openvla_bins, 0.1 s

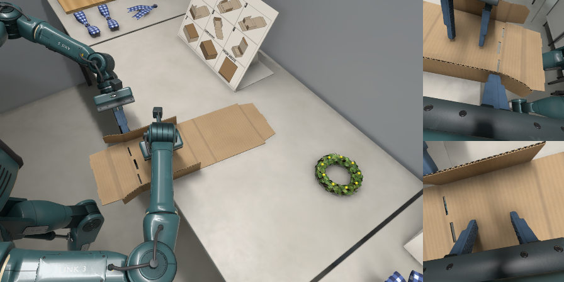R -156 34 908, -18 23 96, 91 -33 25, 60. L -268 -35 922, 29 94 18, -91 33 -26, 0. Base. Camera 1616, 1 -60 -80

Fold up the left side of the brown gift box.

128 128 128 128 128 128 139 126 125 131 128 128 128 0 128 128 128
